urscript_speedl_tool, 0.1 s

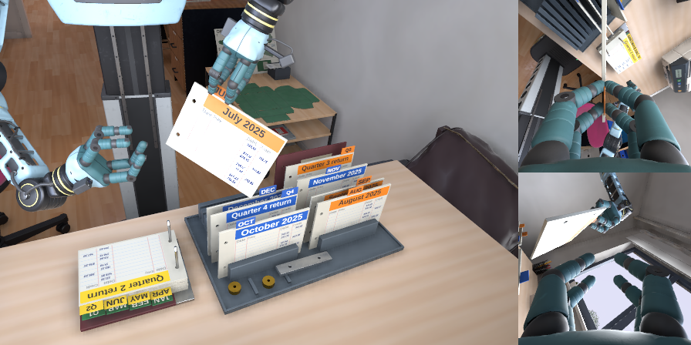R -210 383 589, 85 -52 6, -51 -84 -18, 25, tips 19 -21 131, 19 21 131, -19 21 131, -19 -21 131. L -51 303 666, -42 90 -10, -27 -23 -94, 0, tips 19 6 130, 19 -6 131, -19 -6 131, -19 6 130. Base. Camera 1438, 4 59 81, 100 -6 0

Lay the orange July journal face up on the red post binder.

speedl(in_tool([-0.004, 0.016, 0.046, -0.04, 0.26, 0.11]), a=5) # right
rq_move(198) # right
set_thumb([0.000, 0.000, 0.000]) # right
set_index([0.000, 0.000, 0.000]) # right
set_middle([0.000, 0.000, 0.000]) # right
set_ring([0.000, 0.000, 0.000]) # right
speedl(in_tool([-0.084, 0.035, -0.091, -0.73, -0.50, 1.56]), a=5) # left
rq_move(255) # left
set_thumb([0.000, 0.000, 0.000]) # left
set_index([0.000, 0.000, 0.000]) # left
set_middle([0.000, 0.000, 0.000]) # left
set_ring([0.000, 0.000, 0.000]) # left
set_base([0.000, 0.000, 0.00])
